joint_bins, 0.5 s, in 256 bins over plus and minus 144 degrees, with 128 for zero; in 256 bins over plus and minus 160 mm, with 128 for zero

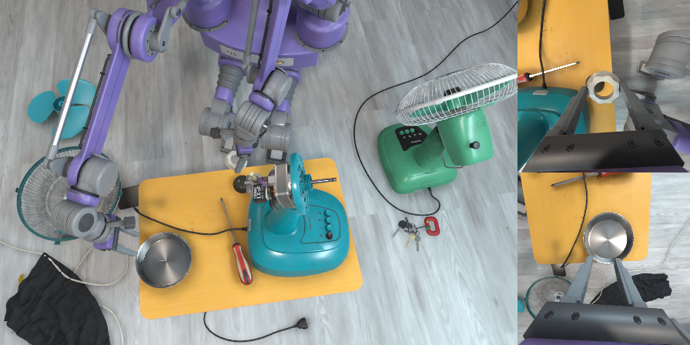R joints 6 60 99 16 82 68, 634 -188 493, -6 25 -97, 97 23 0, 40. L joints -17 31 158 7 71 126, 310 11 451, 5 -20 -98, -93 -36 3, 63. Torso joints 63. Camera 810 194 1548, -39 -9 -92, -22 97 0

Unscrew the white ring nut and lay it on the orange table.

128 128 128 128 128 128 128 119 141 121 118 133 126 170 128
